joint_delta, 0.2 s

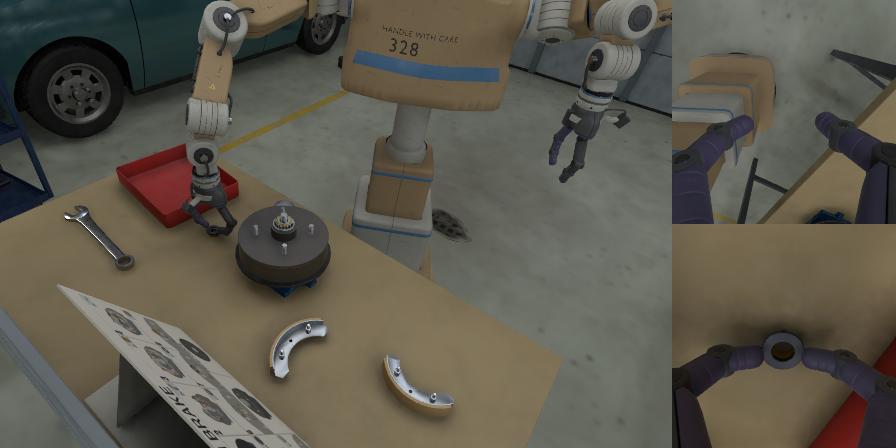R joints 82 41 -127 59 -49 14 -138, 421 -459 12, 0 0 -100, -28 -96 0, 27, tips 0 -23 130, 0 21 131. L joints 129 48 -122 130 -73 18 -8, 307 312 258, 0 0 -100, 100 9 0, 50, tips 0 34 145, 0 -33 146. Torso joints 575. Base. Camera 1176 -108 744, -76 -5 -65, -14 99 8

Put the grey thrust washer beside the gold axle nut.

R501500500500500500500505t500497500i500503500 Lt500501500i500500500
